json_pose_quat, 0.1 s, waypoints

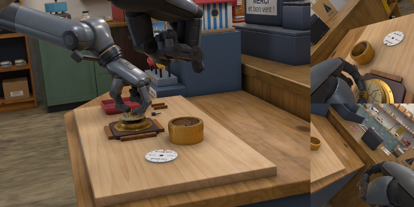R 516 -194 1085, 8 3 -100, 92 37 8, 0, tips 35 77 95, 30 110 120, 6 40 65, -13 38 60. L 553 288 903, -2 1 -100, -82 57 2, 4, tips 18 -31 107, 25 -59 109, 6 -44 66, -13 -41 58. Camera 383 -698 1195, 22 94 -26, 97 -24 -7
{"right": {"position": [0.516, -0.194, 1.085], "rotation": [0.023, 0.559, 0.828, 0.035], "gripper": 0.000, "thumb": [0.035, 0.077, 0.095], "index": [0.030, 0.110, 0.120], "middle": [0.006, 0.040, 0.065], "ring": [-0.013, 0.038, 0.060]}, "left": {"position": [0.553, 0.288, 0.903], "rotation": [0.005, 0.465, -0.885, -0.009], "gripper": 0.004, "thumb": [0.018, -0.031, 0.107], "index": [0.025, -0.059, 0.109], "middle": [0.006, -0.044, 0.066], "ring": [-0.013, -0.041, 0.058]}}

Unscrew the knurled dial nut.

{"right": {"position": [0.516, -0.192, 1.085], "rotation": [0.024, 0.559, 0.828, 0.035], "ring": [-0.013, 0.037, 0.060]}, "left": {"position": [0.550, 0.292, 0.902], "rotation": [0.002, 0.718, -0.696, -0.005], "gripper": 0.000, "thumb": [0.018, -0.036, 0.105], "index": [0.025, -0.051, 0.105], "middle": [0.006, -0.045, 0.064], "ring": [-0.013, -0.042, 0.056]}}
